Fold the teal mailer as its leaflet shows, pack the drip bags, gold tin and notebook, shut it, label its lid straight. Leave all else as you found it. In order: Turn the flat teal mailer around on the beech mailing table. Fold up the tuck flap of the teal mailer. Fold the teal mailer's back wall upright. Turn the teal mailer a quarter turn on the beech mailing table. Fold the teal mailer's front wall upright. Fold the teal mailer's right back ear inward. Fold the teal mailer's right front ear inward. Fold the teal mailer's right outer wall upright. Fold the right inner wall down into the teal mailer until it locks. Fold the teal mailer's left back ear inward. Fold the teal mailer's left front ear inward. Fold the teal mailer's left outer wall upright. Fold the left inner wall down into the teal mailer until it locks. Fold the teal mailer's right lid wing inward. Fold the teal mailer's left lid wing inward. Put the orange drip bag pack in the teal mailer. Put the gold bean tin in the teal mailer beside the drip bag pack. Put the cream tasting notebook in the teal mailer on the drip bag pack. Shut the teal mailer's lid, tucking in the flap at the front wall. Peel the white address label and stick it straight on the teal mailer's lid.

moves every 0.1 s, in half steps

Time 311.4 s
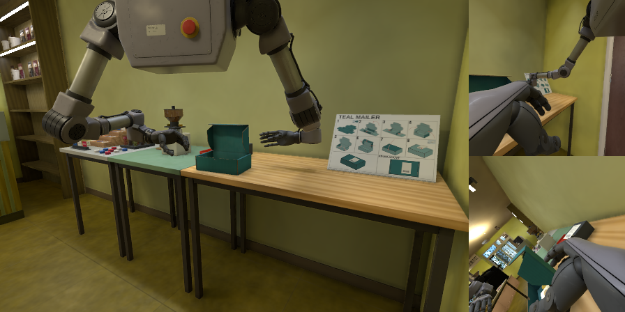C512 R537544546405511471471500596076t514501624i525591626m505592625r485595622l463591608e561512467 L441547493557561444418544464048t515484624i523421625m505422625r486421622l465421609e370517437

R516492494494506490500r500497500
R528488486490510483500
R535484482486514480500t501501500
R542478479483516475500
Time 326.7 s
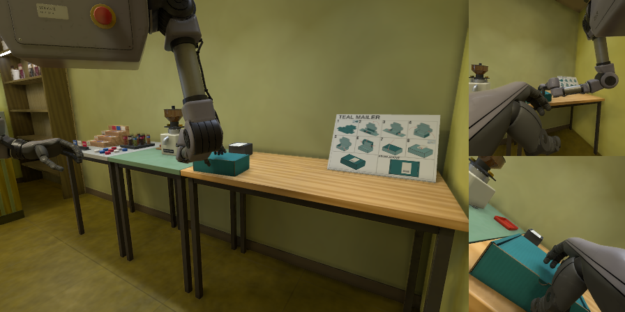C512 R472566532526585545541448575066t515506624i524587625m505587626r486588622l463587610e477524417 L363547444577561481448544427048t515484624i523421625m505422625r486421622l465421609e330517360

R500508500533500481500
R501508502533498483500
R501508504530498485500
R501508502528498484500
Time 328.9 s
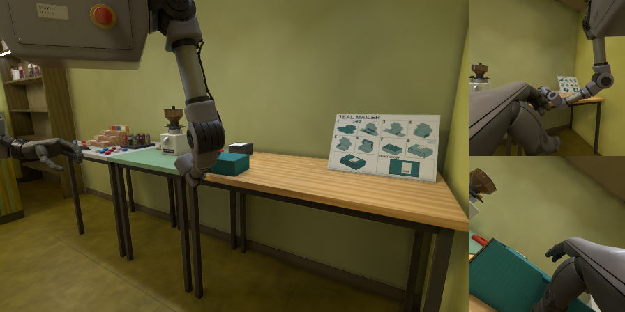C512 R473568534539557572528418550096t515488623i526606624m505606626r489540567l473538561e478525421 L363547444577561481448544427048t515484624i523421625m505422625r486421622l465421609e330517360

R499486498
R497470495t500501500m500499500
R495452497500498500500t500502501m500499500
R493438503t500503501i500498500m500499500
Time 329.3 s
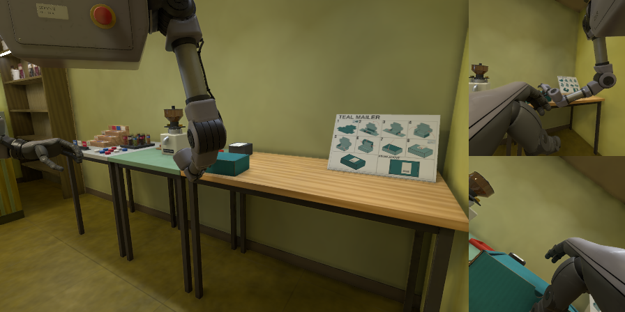C512 R472560533539558572528418551096t515491624i525601625m505603626r489540567l473538559e479524419 L363547444577561481448544427048t515484624i523421625m505422625r486421622l465421609e330517360

R494440517498496500500t500505502m500499500
R493450531496494501500t500510502i500496501m500497500r500501498l500500499
R492468550496490501500t500502500i500498500r500501500l500500501
R491480564496488501500t500501499i500497500m500495500l500500501
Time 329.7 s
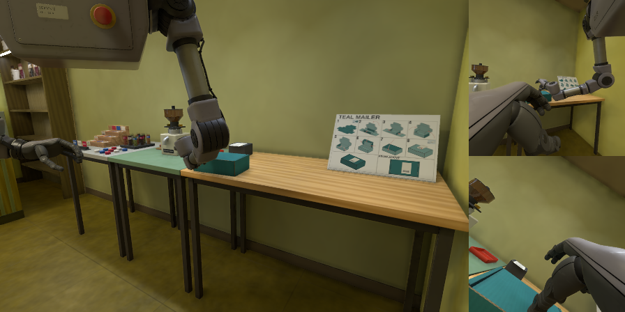C512 R470551541535560572525420554086t515497625i525597626m505600625r489540566l473537559e481524420 L363547444577561481448544427048t515484624i523421625m505422625r486421622l465421609e330517360

R494488568495488503500i500497500m500495500r500500501l500500501
R492490568493488503500i500497500m500495500
R492490568493488503500t500501499i500496500m500495500
R492490570493488503500t500504500i500496500m500495500
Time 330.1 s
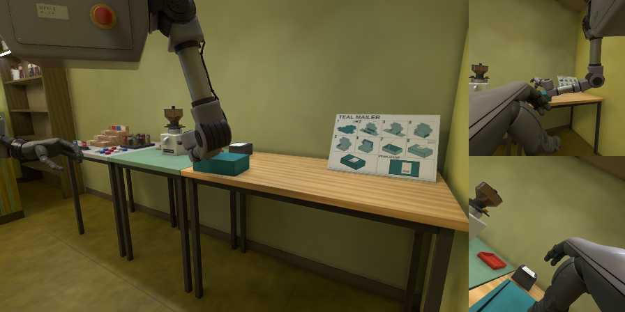C512 R468549556527564572522423560081t515497624i525593626m505594625r489540566l473538560e483525431 L363547444577561481448544427048t515484624i523421625m505422625r486421622l465421609e330517360

R492488568496488501500t500505500i500496500m500496500
R493490566496488501500t499505500i500496500m500496500
R493490566493488503500t499505500i500496500m500496500
R492488568493488503500t500505500i500496500m500496500
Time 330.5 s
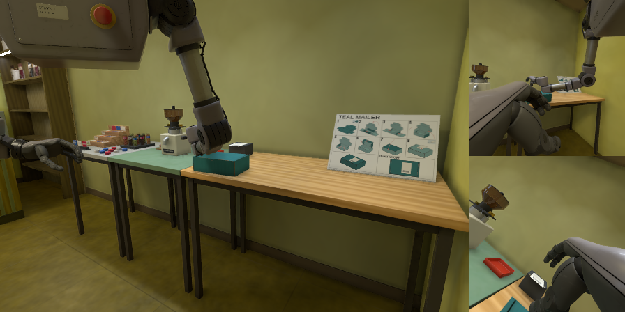C512 R466547570520567571517426565070t515503624i524588626m505589625r489540566l473538560e482525443 L363547444577561481448544427048t515484624i523421625m505422625r486421622l465421609e330517360

R492488568493488503500t500505500i500496500m500496500
R492490568493488503500t500504500i500496500m500496500
R493490564495488503500t500504500i500497500m500496500
R494490558495490503500t500507500i500497500m500496500r500500499l500500499
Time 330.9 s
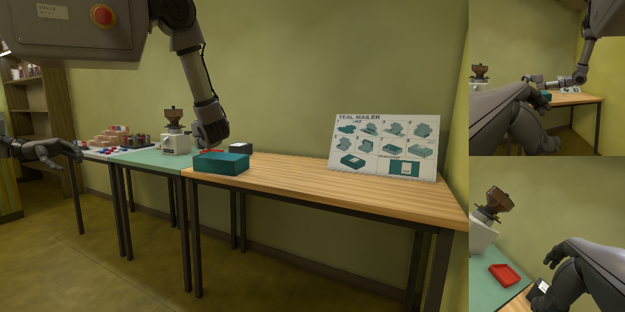C512 R465545584513570570513429569061t515508624i524584626m505584625r489540566l473538560e481523456 L363547444577561481448544427048t515484624i523421625m505422625r486421622l465421609e330517360

R496492544496492501500t500501500i500499500m500499500
R495494530498494500500t500502500i500499500m500499500
R498498516498496500500
Rr500500501
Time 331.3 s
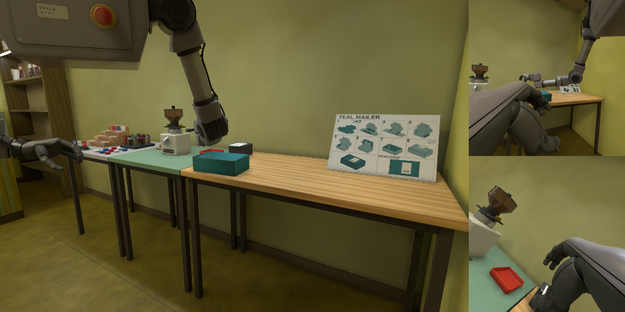C512 R464545590510572569510431571057t515511624i524583626m505583625r489540566l473538559e480522462 L363547444577561481448544427048t515484624i523421625m505422625r486421622l465421609e330517360

R500500500
hold
hold
B505502495
B515506486
